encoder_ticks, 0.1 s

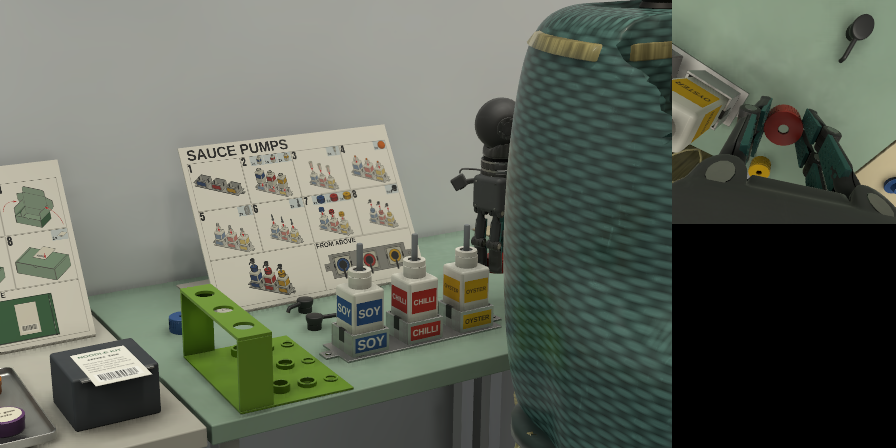R joints 85 57 87 125 83 86 -130, 593 -210 86, 1 -1 -100, 32 -95 1, 42. Torso joints 661. Camera -858 918 660, 84 -47 -27, -49 -87 -1
3018,2698,3033,3473,2992,3021,563,42,661

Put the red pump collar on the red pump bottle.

3051,2673,3063,3484,3041,3058,540,33,659
